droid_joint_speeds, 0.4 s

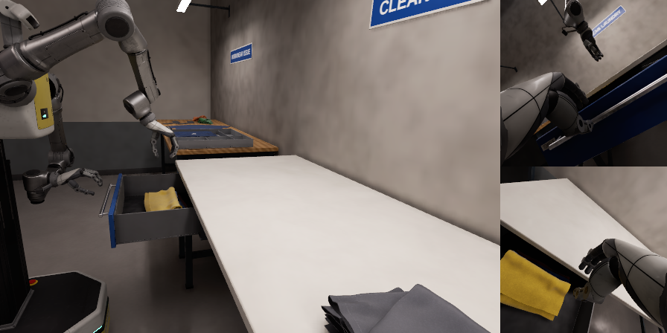R joints 116 43 -125 114 -120 45 -70, 560 -108 953, -5 0 -100, 100 0 -5, 40, tips 14 23 134, 25 79 135, 7 78 136, -12 79 131. L joints 1 24 -96 104 -88 -96 100, 269 20 785, 77 0 -64, -64 0 -77, 36, tips 14 -25 134, 24 -77 136, 7 -77 136, -12 -78 132. Torso joints 731. Base. Camera 484 -1405 1227, 33 91 -24, 94 -33 3

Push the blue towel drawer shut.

[0.00, 0.00, 0.00, 0.00, 0.00, 0.00, 0.00, 0.61, 0.000, 0.000, 0.000, 0.000, 0.000, 0.000, 0.000, 0.000, 0.000, 0.000, 0.000, 0.000, 0.01, 0.00, 0.02, -0.03, 0.02, 0.02, 0.03, 0.65, 0.000, 0.000, 0.000, 0.000, 0.000, 0.000, 0.000, 0.000, 0.000, 0.000, 0.000, 0.000, 0.000, 0.000, 0.000, 0.000]
